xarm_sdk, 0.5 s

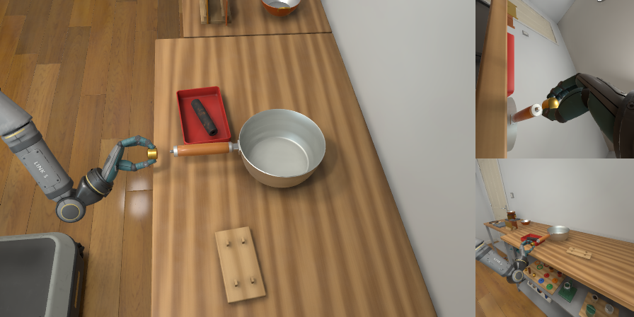R 623 7 73, 100 1 0, -1 70 71, 19, tips 13 22 105, 20 52 106, 5 55 105. Base. Camera 731 -594 868, 9 58 -81, 99 -11 4
arm.set_servo_cartesian([622.8, 7.3, 72.5, 89.9, 44.8, 90.5])
arm.set_gripper_position(197)
arm.move_thumb(12.6, 22.1, 104.6)
arm.move_index(20.3, 52.0, 105.7)
arm.move_middle(4.8, 54.9, 105.3)
base.move(0.0, 0.0, 0.0)

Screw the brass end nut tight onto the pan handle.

arm.set_servo_cartesian([629.6, 6.7, 73.1, -89.9, 70.7, -89.7])
arm.set_gripper_position(39)
arm.move_thumb(14.7, 39.1, 99.7)
arm.move_index(18.6, 43.0, 102.8)
arm.move_middle(4.5, 47.2, 102.5)
